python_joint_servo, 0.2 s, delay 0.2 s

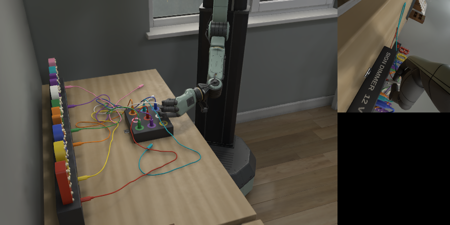R joints -6 -3 72 -95 -54 31, 542 -179 80, 6 -97 -22, 100 5 7, 0, tips 19 43 128, 24 68 130, 8 54 76, -14 52 67. Torso joints 767. Base. Camera 1710 186 840, -82 -22 -53, -26 97 -1
arm.servo_j([-0.104, -0.044, 1.261, -1.660, -0.951, 0.535])
arm.gripper.move(0.000)
arm.move_thumb(0.019, 0.043, 0.128)
arm.move_index(0.024, 0.068, 0.130)
arm.move_middle(0.008, 0.054, 0.076)
arm.move_ring(-0.014, 0.052, 0.067)
torso.move(0.767)
base.move(0.000, 0.000, 0.000)

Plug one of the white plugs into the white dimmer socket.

arm.servo_j([-0.103, -0.039, 1.238, -1.668, -0.951, 0.551])
arm.move_thumb(0.025, 0.061, 0.119)
arm.move_index(0.028, 0.051, 0.120)
